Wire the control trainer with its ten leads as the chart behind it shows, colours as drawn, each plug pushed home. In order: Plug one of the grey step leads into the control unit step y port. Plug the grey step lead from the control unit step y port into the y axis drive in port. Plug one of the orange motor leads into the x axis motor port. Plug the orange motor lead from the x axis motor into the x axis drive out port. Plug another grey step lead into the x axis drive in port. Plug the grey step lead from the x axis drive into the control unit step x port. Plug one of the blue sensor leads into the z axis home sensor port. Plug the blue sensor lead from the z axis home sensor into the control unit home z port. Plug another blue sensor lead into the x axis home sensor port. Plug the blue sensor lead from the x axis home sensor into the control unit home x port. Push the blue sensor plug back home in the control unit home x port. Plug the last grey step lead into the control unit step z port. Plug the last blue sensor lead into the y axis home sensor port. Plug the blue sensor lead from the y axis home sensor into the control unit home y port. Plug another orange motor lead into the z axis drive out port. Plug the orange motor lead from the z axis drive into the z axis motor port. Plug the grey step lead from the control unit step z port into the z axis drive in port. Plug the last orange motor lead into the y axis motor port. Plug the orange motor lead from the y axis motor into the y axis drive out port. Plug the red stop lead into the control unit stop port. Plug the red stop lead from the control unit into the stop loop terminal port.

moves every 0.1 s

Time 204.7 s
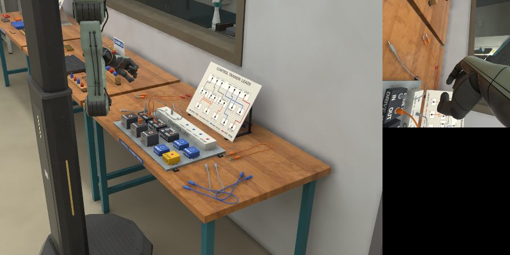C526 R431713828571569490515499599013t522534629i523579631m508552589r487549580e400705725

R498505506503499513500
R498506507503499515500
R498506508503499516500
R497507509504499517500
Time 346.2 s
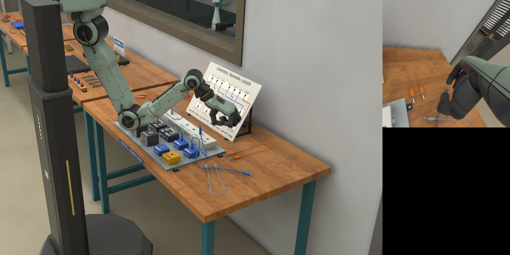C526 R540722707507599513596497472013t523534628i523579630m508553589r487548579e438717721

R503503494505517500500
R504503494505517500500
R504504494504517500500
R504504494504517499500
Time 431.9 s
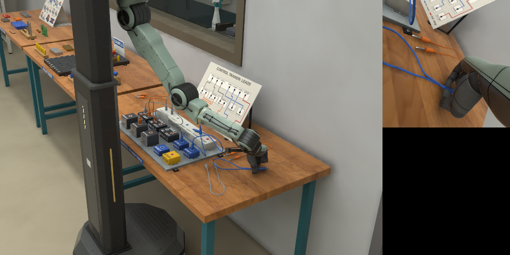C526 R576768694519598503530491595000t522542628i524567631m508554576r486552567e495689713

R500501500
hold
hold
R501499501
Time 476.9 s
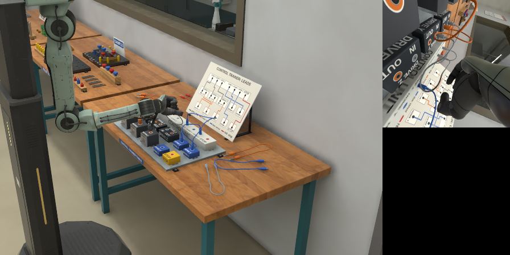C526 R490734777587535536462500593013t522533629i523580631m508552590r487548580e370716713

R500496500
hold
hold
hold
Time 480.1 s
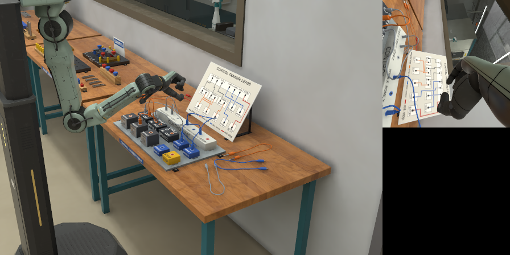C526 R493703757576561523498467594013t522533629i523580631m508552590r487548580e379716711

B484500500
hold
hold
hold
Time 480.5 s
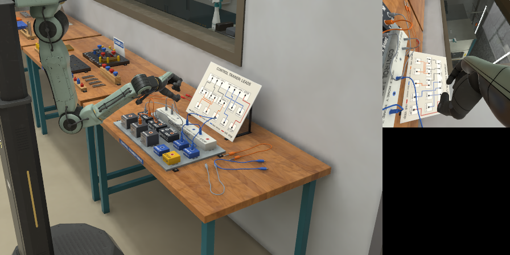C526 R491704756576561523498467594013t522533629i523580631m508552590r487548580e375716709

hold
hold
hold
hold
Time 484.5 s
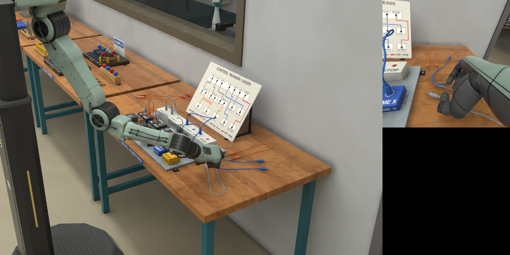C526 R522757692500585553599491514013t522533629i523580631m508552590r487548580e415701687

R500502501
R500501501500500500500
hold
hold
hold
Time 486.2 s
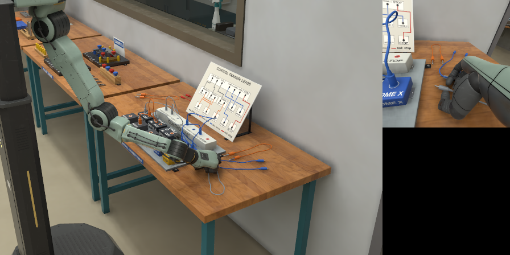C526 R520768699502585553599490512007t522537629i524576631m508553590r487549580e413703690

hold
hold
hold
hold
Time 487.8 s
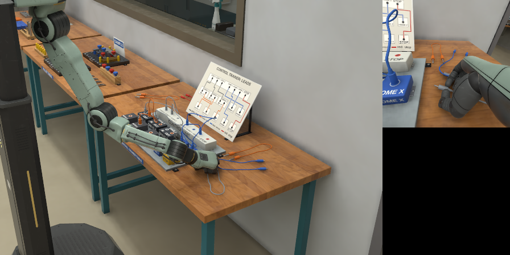C526 R520769699501585553599491512001t523542628i524571631m508552590r487549580e412703691

Rt499503501
Rt499504501
hold
Rt499499500i500498499
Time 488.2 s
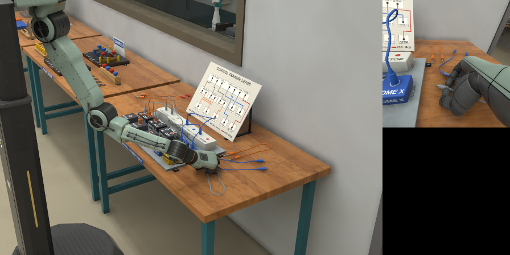C526 R520769699501585553599491512000t524546628i524572631m508552590r487549580e412703691

Rt499501499i500496499m500500497r500500497
Ri500495498m500500496r500500496
Rm500500496
R500502500m500500496r500500497
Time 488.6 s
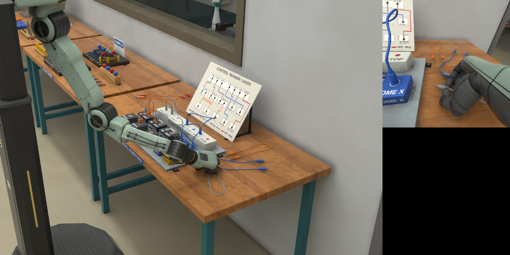C526 R520769699501585553599491512000t524545628i524570630m508553586r487549576e413703691

Rm500500496r500500497
Rm500500496r500500497
Rm500500496r500501497
Rt499503499r500501497
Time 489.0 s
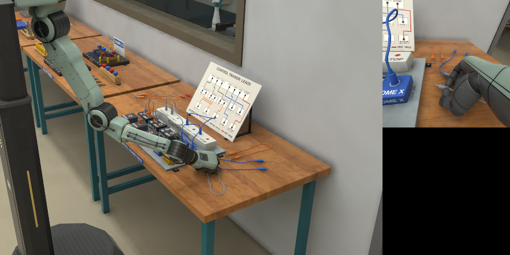C526 R520769699501585553599491512000t524545628i524570630m508553581r487549573e413703691

R500501500t499506497i501493497m500501498
R500499500t500509495i502490495m500501498r500501498
R500496500m500501498r500501498
R500494500t501508496i502491496m500500498r500501498
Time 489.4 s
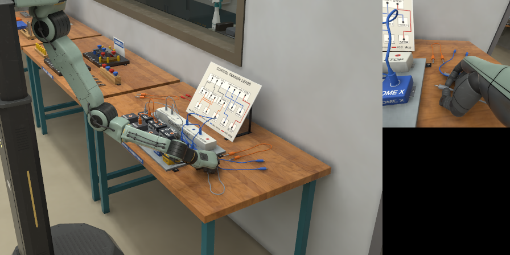C526 R520768699501585553599491512000t523545628i524570630m508554578r487550570e412703691

R500491500t500505498i501494498m500500498r500501498
R500490500t500504498i501496498
R500490500t500504498
R500491500
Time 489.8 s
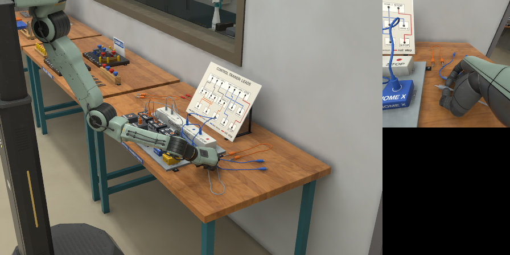C526 R520764699501585553599491512000t523545628i525570630m508554576r486551568e411704691

R500492500i500496498
R500494500
R500496500
hold
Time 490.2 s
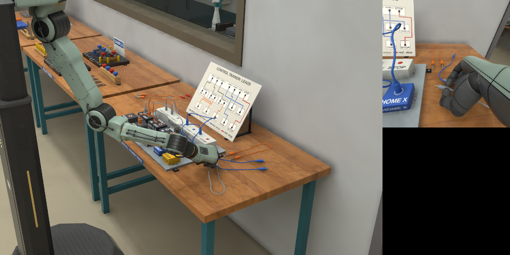C526 R520761699501585553599491512000t523545628i524570630m508554576r486551568e411704691

hold
R500497501499500499500
R500493501499500498500
R499488502499500496500
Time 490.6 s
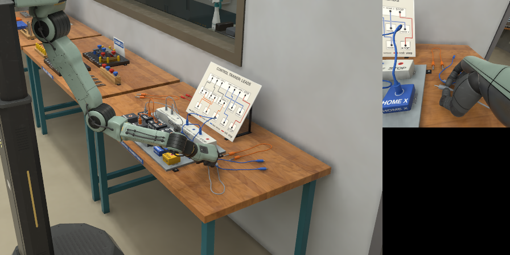C526 R520760699502585552599490512000t523545628i524570630m508554576r486551568e410705692

R499483502498500495500
R500478503497499494500
R501472503496498492500
R502465502496498491500
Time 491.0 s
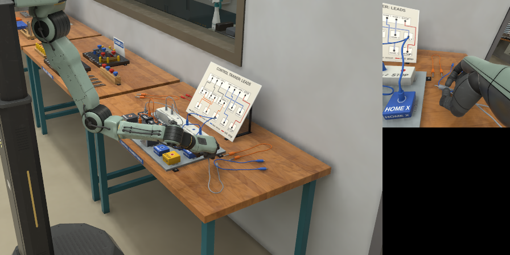C526 R520750700510587548597481514000t523545628i524570630m508554576r486551568e405707694

R502460501496498491500t501505498i501495498
R505455498496498491500t501506497i501494497
R506454496495497491500t501508496i501493496
R508453493495497492500t501509496i501492496
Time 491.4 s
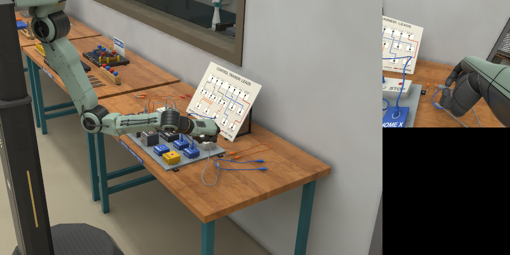C526 R522731699521588542593468519000t523545628i524570630m508554576r486551568e404708694

R509453491495498494500t502510495i502491495
R511453487495498495500
R511454485495498496500t501507497i501494497
R511454484495498496500t500504498i500496498r500501499
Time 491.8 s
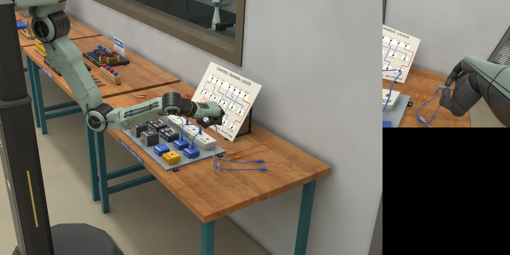C526 R527710693528589535589462525000t523545628i524570630m508554576r486551568e412703690

R510454484495498496500
R509453485495499497500
R508453486494499497500
R507452488494499496500
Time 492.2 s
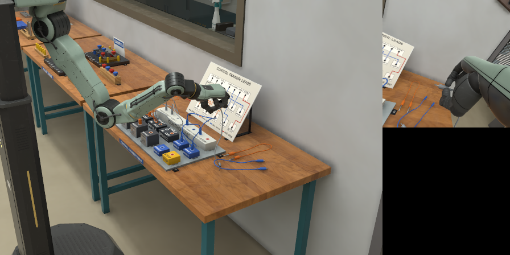C526 R532690686532590529587460530000t523545628i524570630m508554576r486552567e422696685

R505452490494499496500
R504451492494499495500
R503451494494499495500
R502453497494499495500
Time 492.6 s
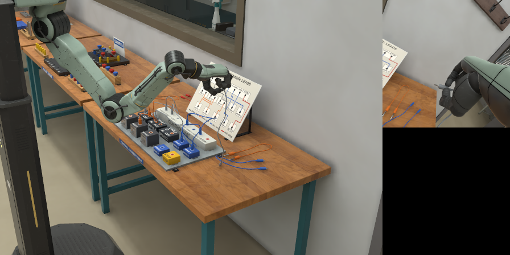C526 R534668682538590521583456535000t523545628i524570630m508554576r486552567e430688680

R501457498495499496500
R501462499496499496500
R500467499496499496500
R500474500497499496500
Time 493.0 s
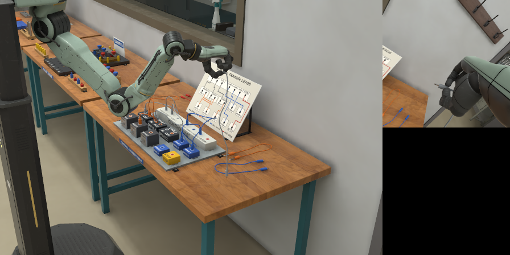C526 R534651681544589515580454539000t523545628i524570630m508554576r486552567e437680678

R500480500498500497500
R500486500498500498500
R500491500
hold
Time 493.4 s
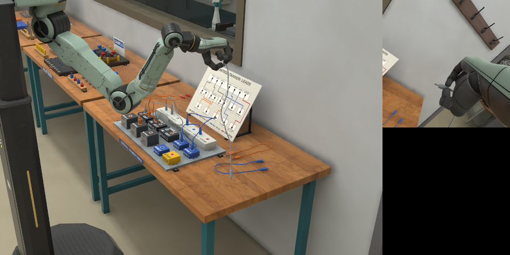C526 R535644681547587513578452541000t523545628i524570630m508554576r486552567e439677677

R500499500
hold
hold
hold
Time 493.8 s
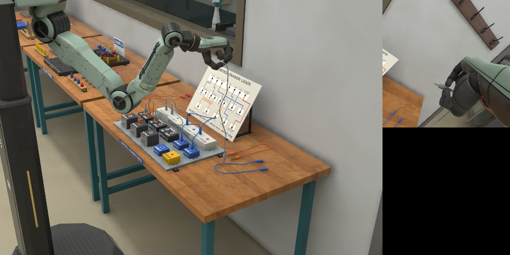C526 R535644681547587513578452540000t523545628i524570630m508554576r486552567e439677677

R500500500
hold
hold
hold
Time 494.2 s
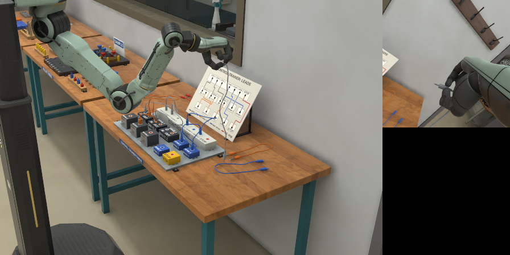C526 R535644681547587513578452540000t523545628i524570630m508554576r486552567e439677677

hold
hold
hold
hold
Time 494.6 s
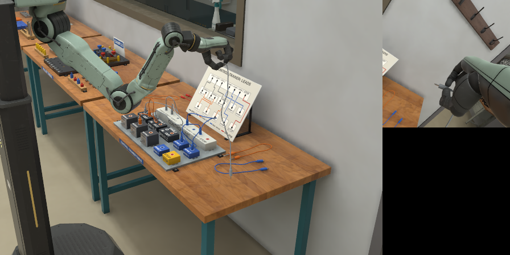C526 R535644681547587513578452540000t523545628i524570630m508554576r486552567e439677677

Rt501505498
hold
hold
hold
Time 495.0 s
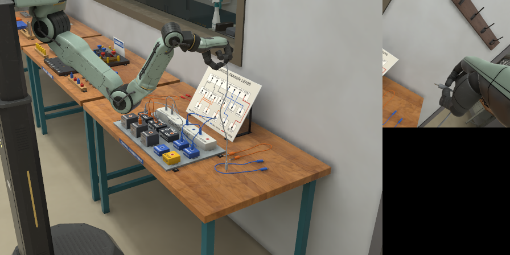C526 R535644681547587513578452540000t523546628i524570630m508554576r486552567e439677677

hold
hold
hold
hold
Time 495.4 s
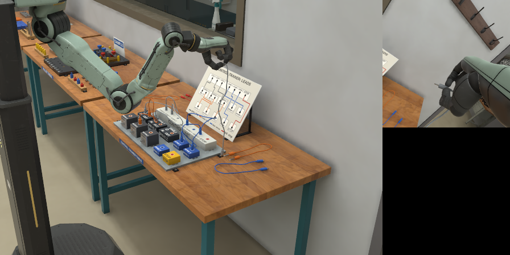C526 R535644681547587513578452540000t523546628i524570630m508554576r486552567e439677677

hold
hold
hold
hold
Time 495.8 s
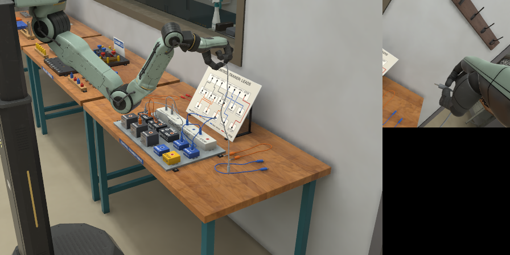C526 R535644681547587513578452540000t523546628i524570630m508554576r486552567e439677677

hold
hold
hold
hold
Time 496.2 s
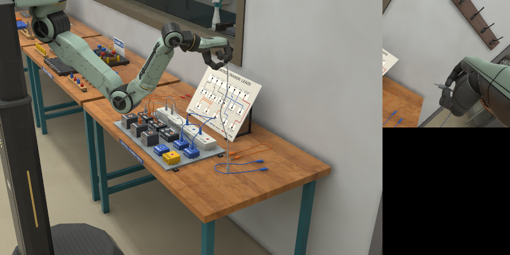C526 R535644681547587513578452540000t523546628i524570630m508554576r486552567e439677677

hold
hold
hold
hold
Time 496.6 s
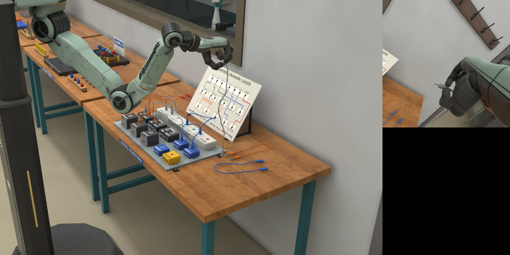C526 R535644681547587513578452540000t523546628i524570630m508554576r486552567e439677677

hold
hold
hold
hold
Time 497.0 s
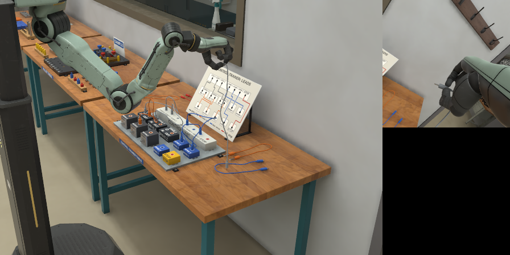C526 R535644681547587513578452540000t523546628i524570630m508554576r486552567e439677677

hold
hold
hold
hold
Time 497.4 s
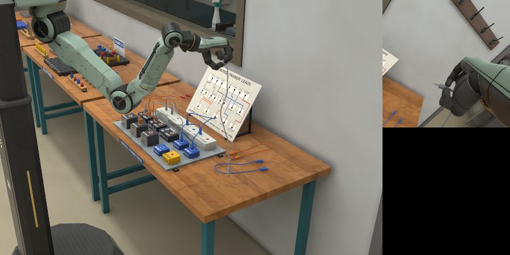C526 R535644681547587513578452540000t523546628i524570630m508554576r486552567e439677677

hold
hold
hold
hold
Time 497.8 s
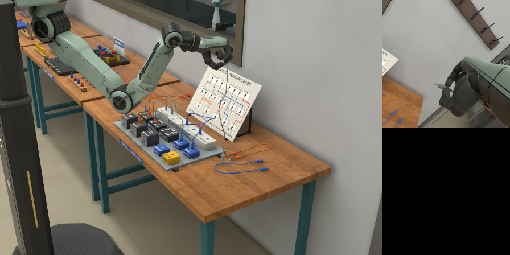C526 R535644681547587513578452540000t523546628i524570630m508554576r486552567e439677677

hold
hold
hold
hold
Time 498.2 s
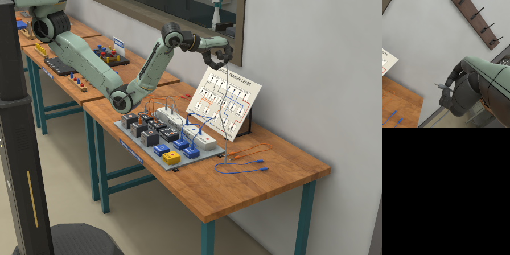C526 R535644681547587513578452540000t523546628i524570630m508554576r486552567e439677677

hold
hold
hold
hold
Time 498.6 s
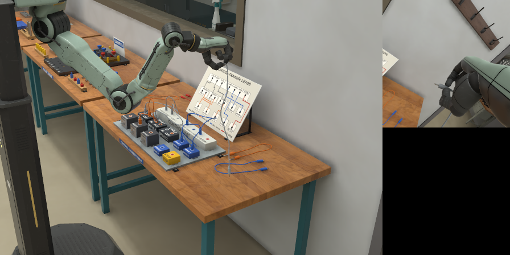C526 R535644681547587513578452540000t523546628i524570630m508554576r486552567e439677677

hold
hold
hold
hold
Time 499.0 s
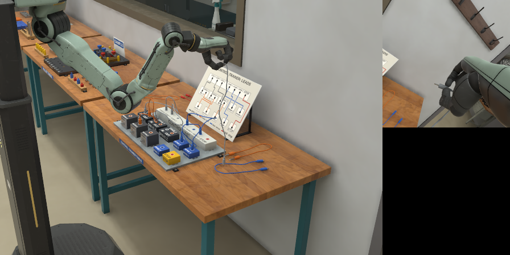C526 R535644681547587513578452540000t523546628i524570630m508554576r486552567e439677677

hold
hold
hold
hold
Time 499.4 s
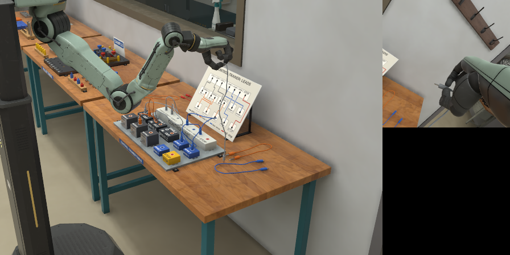C526 R535644681547587513578452540000t523546628i524570630m508554576r486552567e439677677

hold
hold
hold
hold
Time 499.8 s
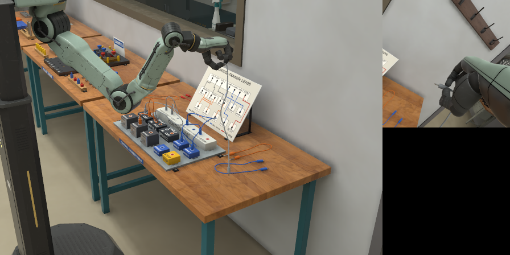C526 R535644681547587513578452540000t523546628i524570630m508554576r486552567e439677677

hold
hold
hold
hold
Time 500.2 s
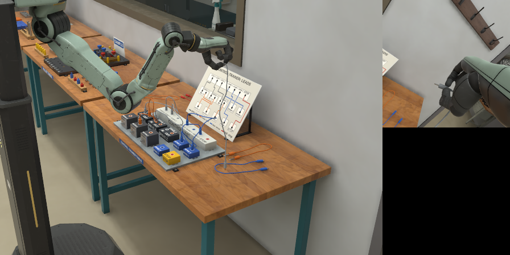C526 R535644681547587513578452540000t523546628i524570630m508554576r486552567e439677677

hold
hold
hold
hold
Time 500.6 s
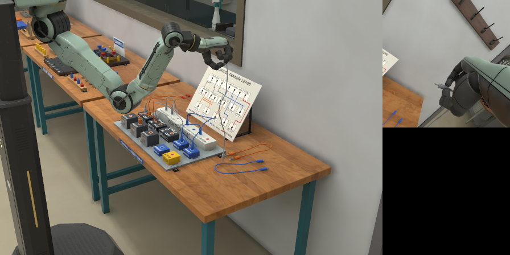C526 R535644681547587513578452540000t523546628i524570630m508554576r486552567e439677677

hold
hold
hold
hold
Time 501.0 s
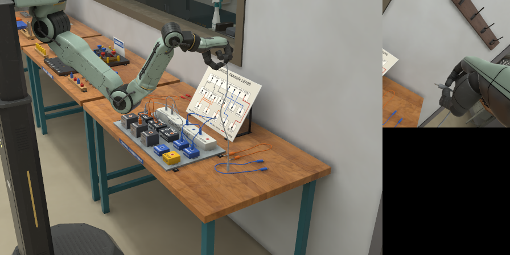C526 R535644681547587513578452540000t523546628i524570630m508554576r486552567e439677677

hold
hold
R501497500t502506497r500499501
R501493501499500499500t502507496i501494498
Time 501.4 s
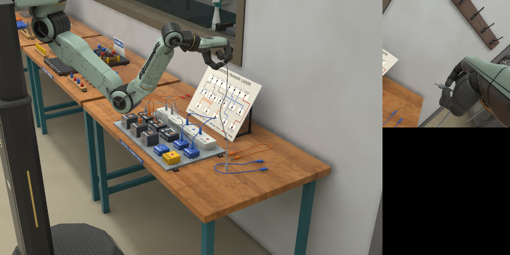C526 R535644681547587513578452540000t524546628i524570630m508554576r486552567e440677677

R501486501499500498500
R500478500498500496500
R499469500497500495500
R499463502497500494500
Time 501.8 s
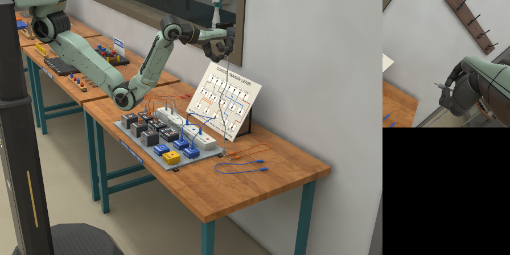C526 R535634681551585510575449542000t524546628i524570631m508554576r486551568e442673676

R497461507496499492500
R493462512496498491500
R489468520496497491500
R485476528496497492500
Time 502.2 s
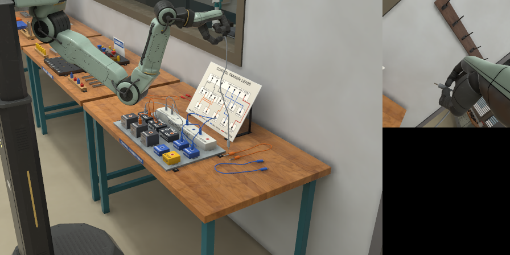C526 R533618686562578507567443547000t524546628i524570631m508554576r486551568e446668676

R481485535496496492500
R479492540497494493500
R479498544498493494500t501508496i501493497
R481500545498492495500t501510495i502492496
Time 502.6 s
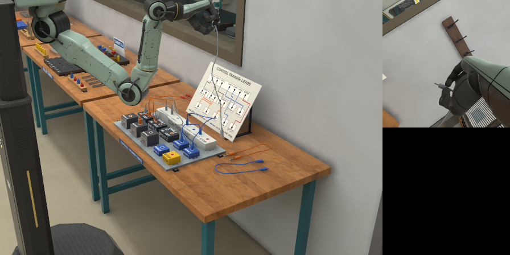C526 R524613703569571508557438555000t524546628i524570631m508554576r486551568e446672684

R485500546498492497500t501511494i502490495
R489500547499491499500t501513493i502489494
R492501548500491500500t501512493
R493501548500491500500t501510494i501491495r500501499
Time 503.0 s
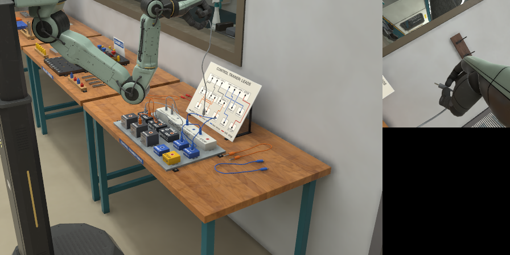C526 R519613724570569516547438562000t524546628i524570631m508554576r486551568e447674695

R493500548499490501500t501509495i501493496
R492499548499490501500t501508496i501493497
R490499548500490501500
R488500547500490501500t501507496i501494497
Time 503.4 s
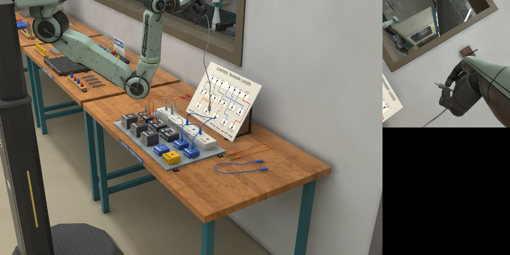C526 R515614745567570525539439569000t524546628i524570631m508554576r486552567e449673707

R486500547500491501500
R485499546500491500500
R483499546499490500500
R482500545499490501500t501508496i501493497
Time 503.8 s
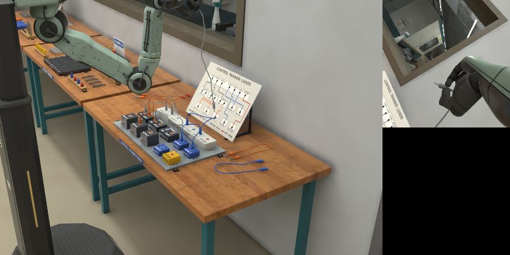C526 R508614766562571533529440575000t524546628i524570631m508554576r486552567e449673719

R480500544500491501500
R479500543500491501500
R477500543499490501500t501507496i501494497
R475499542499490501500
